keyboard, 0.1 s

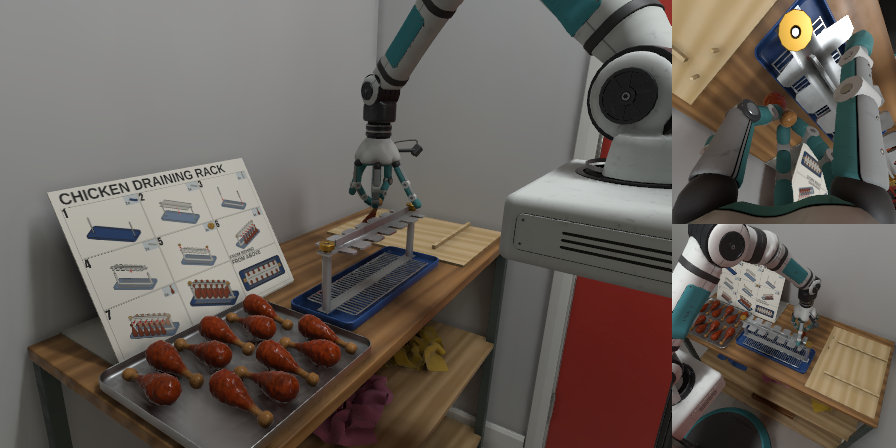R 99 290 1103, 0 100 -1, -64 -1 -77, 14, tips 0 -16 147, 97 -31 142, 10 14 148, -8 9 145, -94 -31 143. Base. Camera 1234, 1 30 95, 100 -2 0

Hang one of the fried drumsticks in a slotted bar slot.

> d4 f1 w1 q1 x13
